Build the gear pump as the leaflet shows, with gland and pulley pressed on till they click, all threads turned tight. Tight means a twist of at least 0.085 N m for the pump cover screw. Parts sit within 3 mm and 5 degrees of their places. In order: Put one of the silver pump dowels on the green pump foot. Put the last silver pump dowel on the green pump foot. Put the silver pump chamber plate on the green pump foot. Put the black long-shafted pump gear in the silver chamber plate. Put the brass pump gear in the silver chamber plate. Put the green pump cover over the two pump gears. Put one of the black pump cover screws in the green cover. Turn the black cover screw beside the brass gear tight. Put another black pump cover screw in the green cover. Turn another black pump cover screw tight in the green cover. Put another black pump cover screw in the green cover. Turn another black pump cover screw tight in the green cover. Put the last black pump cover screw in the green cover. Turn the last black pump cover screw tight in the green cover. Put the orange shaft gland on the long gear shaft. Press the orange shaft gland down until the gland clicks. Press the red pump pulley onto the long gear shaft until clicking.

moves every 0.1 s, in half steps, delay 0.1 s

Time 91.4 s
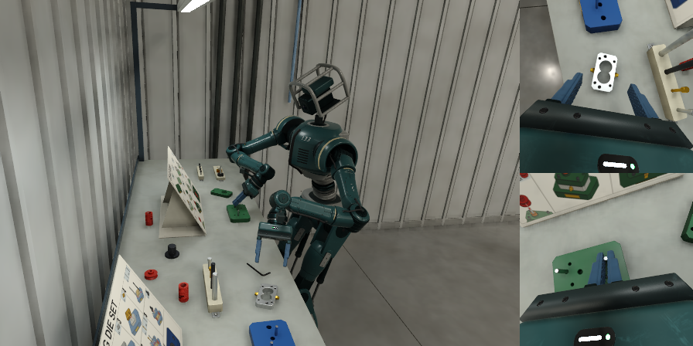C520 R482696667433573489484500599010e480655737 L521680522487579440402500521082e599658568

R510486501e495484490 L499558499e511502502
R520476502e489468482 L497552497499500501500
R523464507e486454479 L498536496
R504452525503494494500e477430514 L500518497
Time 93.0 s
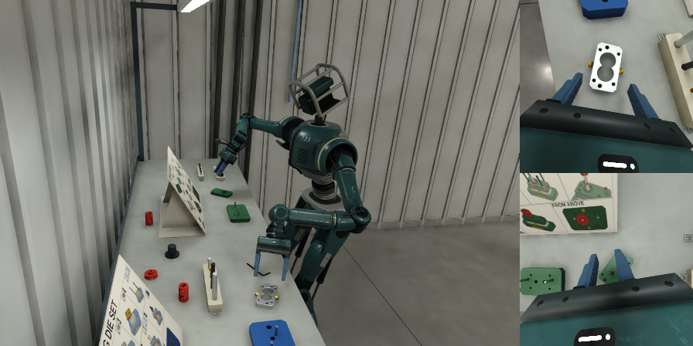C520 R456674712450584478460500592030e494625798 L520692521487578439402500521082e601659569

R489484608500488503500
R496488606499488504500
R503492607499488504500
R510500609497488506500e624508542 Le500500500
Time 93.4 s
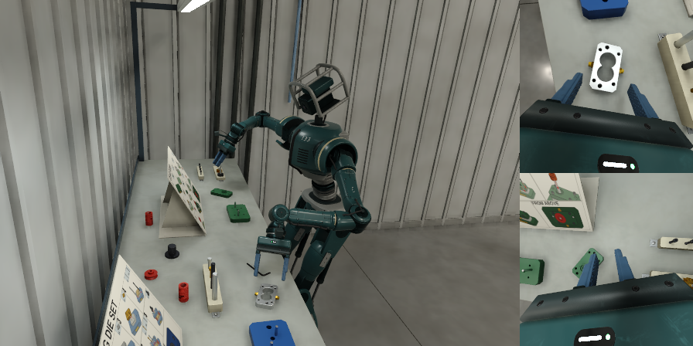C520 R454670737451583472450500587030e524624818 L520693521487578439402500521082e601659569

R514510607496488507500e623510530
R520524601495488509500e620512519
R524536596495488509500
R524546584495488509500
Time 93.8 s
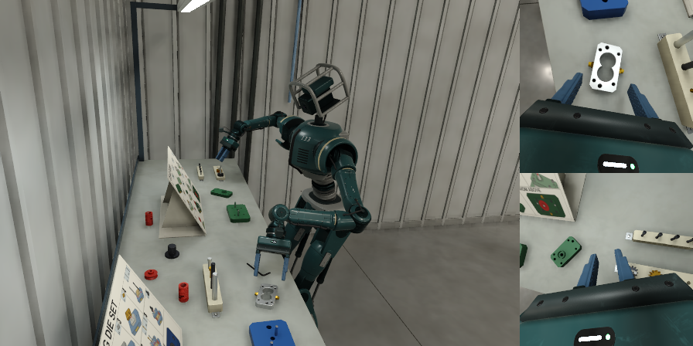C520 R456672757450580466444501583030e543626822 L520692521487578439402500521082e601659569

R524548570495490509500
R517540547496492507500
R511526529497494506500
R505512512
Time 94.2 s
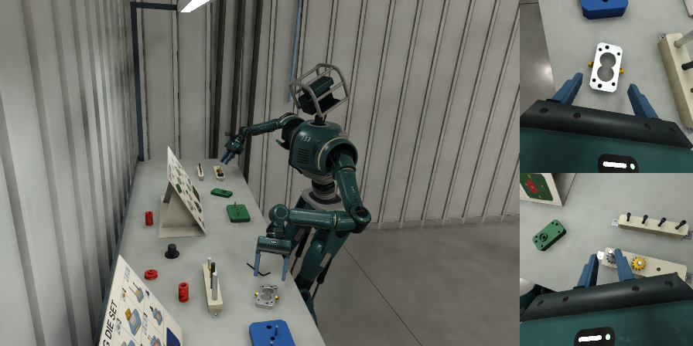C520 R461682772448574458438500578030e560627822 L520692521487578439402500521082e601659569

R502504504
hold
hold
L500510494
L499522489
